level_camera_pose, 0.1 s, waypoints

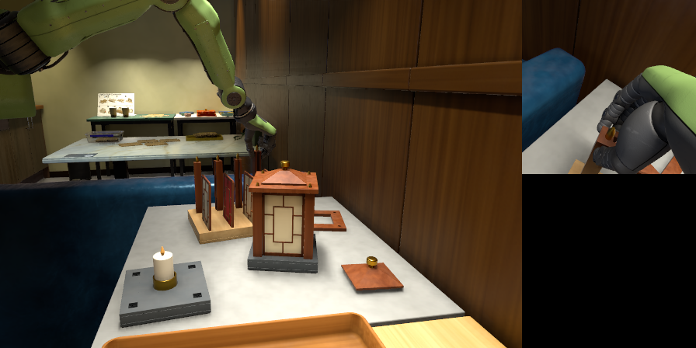R -12 209 1077, -13 96 27, 90 0 43, 15, tips 16 31 124, 23 61 125, 7 61 125, -10 41 57. Base. Camera 402, 0 25 97, 100 0 0
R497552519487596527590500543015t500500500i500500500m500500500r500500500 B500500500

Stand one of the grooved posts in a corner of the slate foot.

R497535519487596526590500544000t502520492i499489496m499490495r500501499
